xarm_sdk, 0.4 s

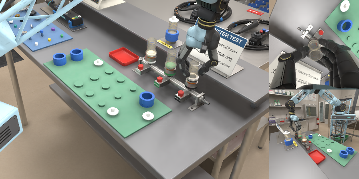R 753 -406 994, 0 6 -100, -23 97 6, 34, tips 0 -28 176, 30 22 178, 0 29 179, -30 22 178. Camera -231 -595 1626, 73 32 -60, 42 -91 4
arm.set_servo_cartesian([752.6, -406.1, 993.5, 176.3, 0.7, -166.6])
arm.set_gripper_position(189)
arm.move_thumb(0.0, -27.8, 176.0)
arm.move_index(30.3, 22.5, 177.8)
arm.move_middle(0.0, 29.4, 178.8)
arm.move_ring(-30.3, 22.4, 177.7)

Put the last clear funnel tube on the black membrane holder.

arm.set_servo_cartesian([752.6, -406.0, 990.6, 176.2, 0.7, -166.6])
arm.set_gripper_position(107)
arm.move_thumb(0.0, -22.3, 174.6)
arm.move_index(30.3, 22.4, 177.9)
arm.move_middle(0.0, 21.8, 177.2)
arm.move_ring(-30.3, 22.4, 177.8)
